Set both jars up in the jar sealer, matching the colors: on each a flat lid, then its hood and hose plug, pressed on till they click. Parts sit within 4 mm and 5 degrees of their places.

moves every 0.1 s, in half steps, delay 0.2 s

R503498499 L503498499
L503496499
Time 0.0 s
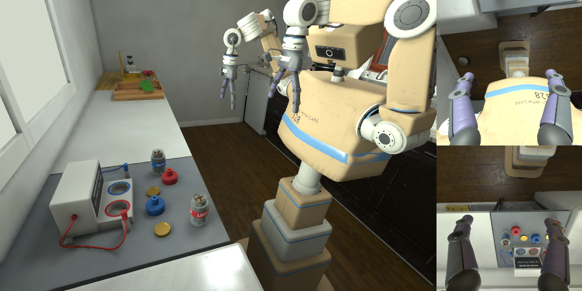C529 R518564473500600500527500404126t500426646i500574647e553492518 L557544416500600500473500596126t500575646i500426647e609483386

L504492500
Re492494502 L504488500e503488499
Re486490504 L503482499e502480496
R503498499e484486505 L503478499e500474496
Re484486505 L503474499e500474500
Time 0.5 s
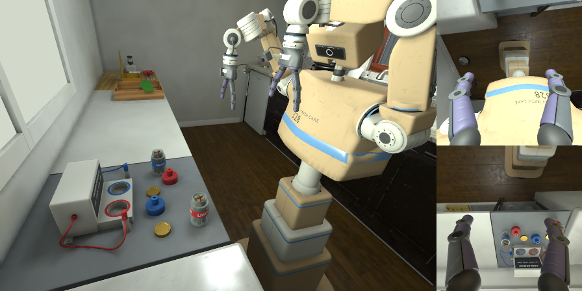C529 R518564473500600500527500404126t500426646i500574647e553492518 L557543416501600500473500596126t500575646i500426647e610482386

R503500499e483484506 L503468499e502470501
Re481482505 L503464499e502466501
Re478480506 L503462499e500462500
Re477478504 L503458499e500458500
Re477476504 L503456499e500456500
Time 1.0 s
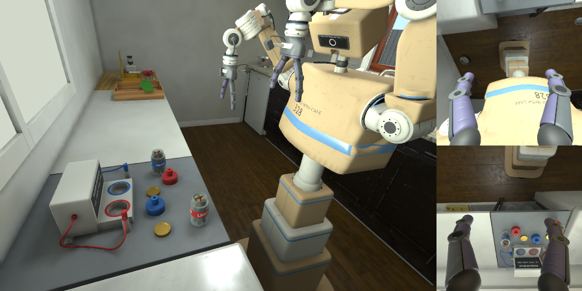C529 R517564472500600500527500404126t500426646i500574647e549487520 L557535416501600500473500596126t500575646i500426647e611475386

Re477476504 L505454498e500456500
Re478476502 L505452498e502456501
Re479478500 L503452499e501456503
Re479478500 L503450499e500456504
Re480478498 L503452499e501456503
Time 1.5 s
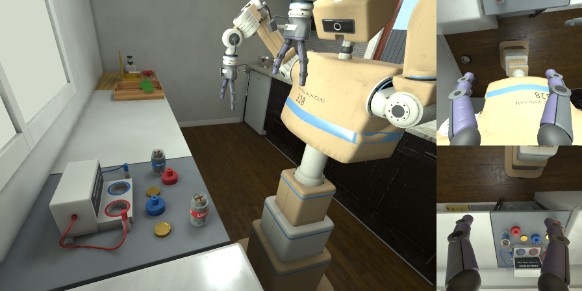C529 R518564472500600500527500404126t500426646i500574647e543481521 L557524416501600500473500596126t500575646i500426647e612463386

Re481478497 L503454499e500456500
Re481478497 L504456500e498456499
Re480480496 L504460500e496458498
R504496500e484482496 L503462499e496462498
Re486484497 L504466497e498466499
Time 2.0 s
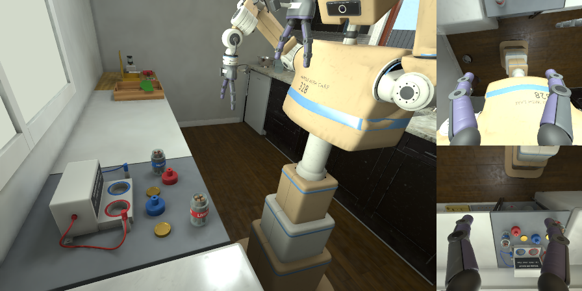C529 R518565472500600500527500404126t500426646i500574647e538475521 L557512416500600500473500596126t500575646i500426647e613452386

Re489488496 L504470497e500472500
R503496499e491490495 L504474500e499478502
Re493492496 L504478500e499482502
L504484500e499488502
Le499492502
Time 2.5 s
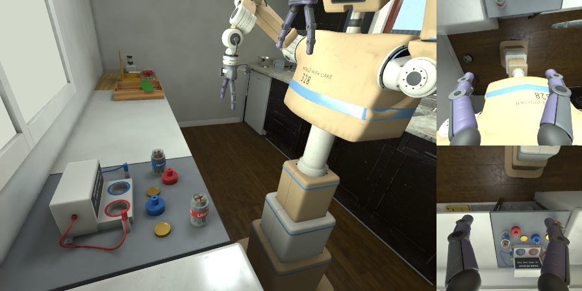C529 R518564472500600500527500404126t500426646i500574647e535471520 L557505416500600500473500596126t500575646i500426647e614443386

hold
hold
hold
L503496499 B501500502
B503500508
B507501519
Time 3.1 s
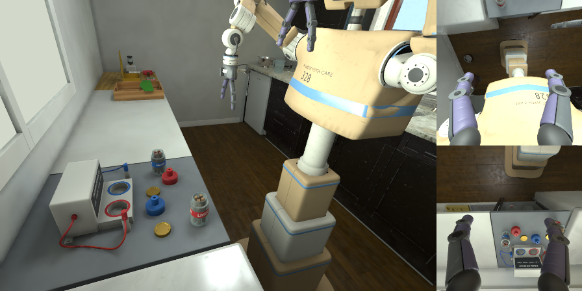C529 R518564473500600500527500404126t500426646i500574647e534470520 L557504416501600500473500596126t500575646i500426647e614441386

L502498497 B511502531
B515503542
B519504552
B523505561
B526506569
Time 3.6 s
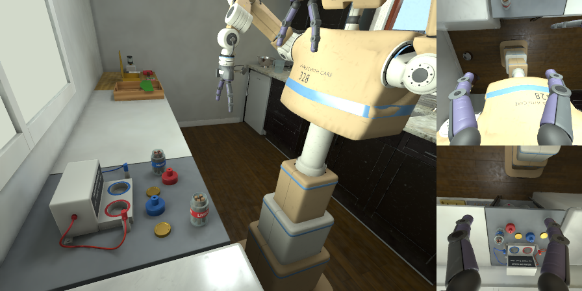C529 R512564463500600500535500406126t500426646i500574647e525470511 L556503410501600500465500594126t500575646i500426647e615441384

B527506574
B529507580
B530507582
B530507583
B530507584
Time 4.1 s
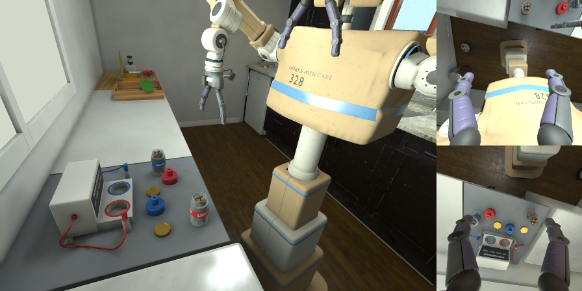C529 R502564429500600500557500418126t500426646i500574647e502470479 L557503388501600500443500582126t500575646i500426647e621441378

B529507580
B528506575
B527506572
B523505563
B520505555
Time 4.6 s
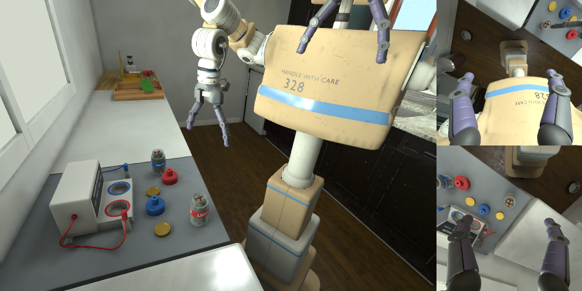C529 R500564388500600500578500438126t500426646i500574647e486470436 L565503365500600500422500562126t500575646i500426647e629441374

B516504544
B512502534
B508501523
B504501511
hold
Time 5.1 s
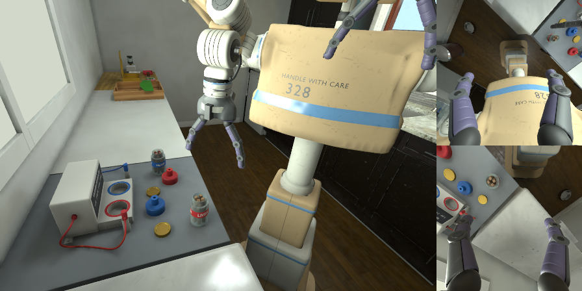C529 R506564363500600500588500453126t500426646i500574647e483469408 L574503352500600500412500547126t500575646i500426647e635441373

hold
hold
hold
hold
hold
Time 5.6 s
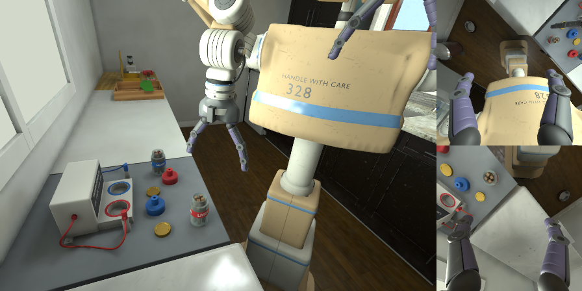C529 R507564360500600500589500455126t500426646i500574647e483470405 L575503351500600500411500545126t500575646i500426647e636441372

hold
hold
E496501
E478505
E449511
E414518
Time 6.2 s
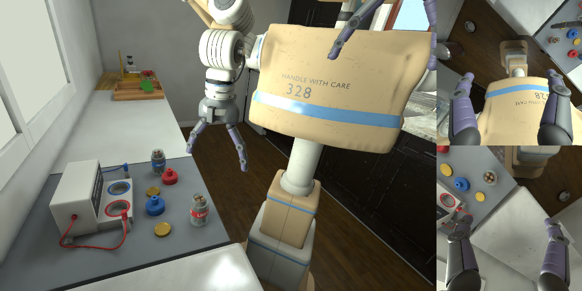C529 R506564360500600500589500455126t500426646i500574647e483470405 L575503351500600500411500546126t500575646i500426647e636441372

E383525
E360530
E348532
E349532
E361529
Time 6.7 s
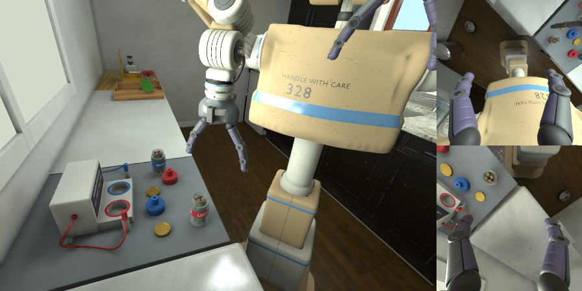C529 R506564360500600500589500455126t500426646i500574647e483470405 L575503351500600500411500546126t500575646i500426647e635441372

E384525
E418518
hold
hold
hold
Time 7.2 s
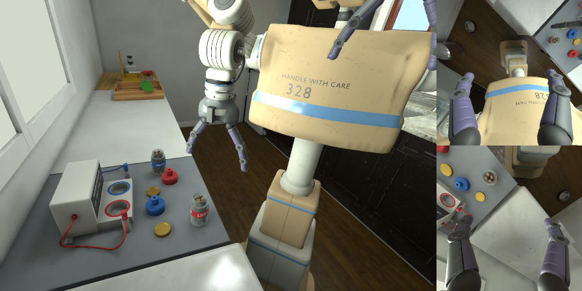C529 R506564360500600500589500455126t500426646i500574647e483470405 L575503351500600500411500546126t500575646i500426647e635441372

hold
hold
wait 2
R498516512t500509500i500491500
R493538525500504500500t500512500i500488500
R487564539500512500500t500511500i500489500
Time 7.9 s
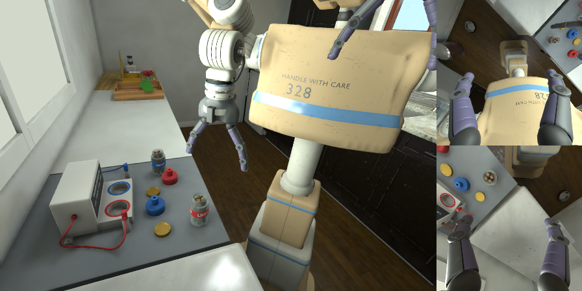C529 R506564360500600500589500455126t500426646i500573647e483470405 L575503351500600500411500546126t500575646i500426647e635441372

R484578546500520500500t500508499i500490499
R483588554500526500500t500506500i500489500e452570500
R482590556500530500500t500506500i500489500e451578503
R480592556500532500500t500506500i500489500e450588509
R483590552500530500500t500507500i500496500e454594514
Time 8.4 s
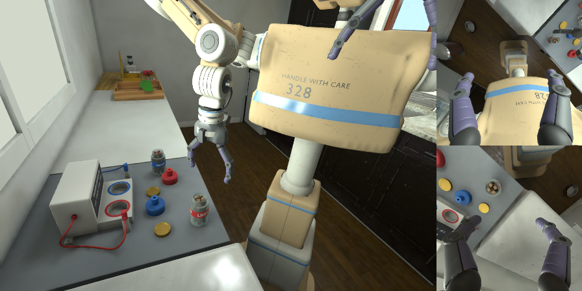C529 R502584371500600500581500442097t500442646i500555647e474480405 L575503351500600500411500546126t500575646i500426647e635441372

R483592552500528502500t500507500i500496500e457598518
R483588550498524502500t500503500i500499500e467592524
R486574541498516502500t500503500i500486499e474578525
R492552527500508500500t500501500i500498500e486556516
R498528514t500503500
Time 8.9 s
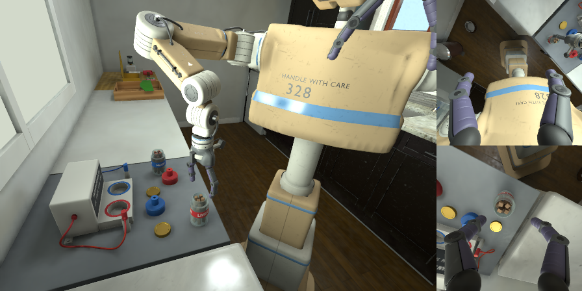C529 R497607384500600500565500424081t500450646i500547647e463504409 L575503351500600500411500546126t500575646i500426647e636441372

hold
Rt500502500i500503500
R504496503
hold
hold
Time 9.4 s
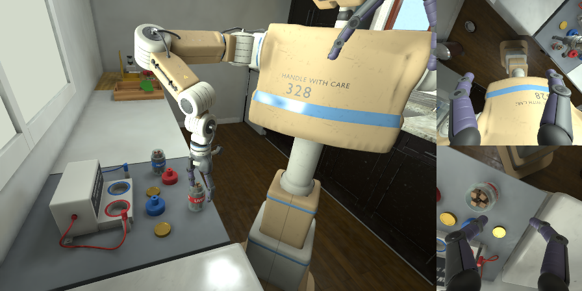C529 R496613386500600500563500422076t500453646i500545647e461511411 L575503351500600500411500546126t500575646i500426647e636441372

hold
R498488516
R495478536
R490468561e472490561
R485468581e467502580
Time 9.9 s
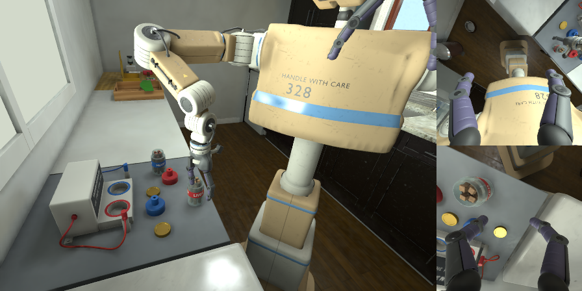C529 R495612388500600500563500422076t500453646i500546647e460511412 L575503351500600500411500546126t500575646i500426647e636441372

R482488586500500502500e471514583
R483518580
R489554555e487550555
R496580530
R500580512
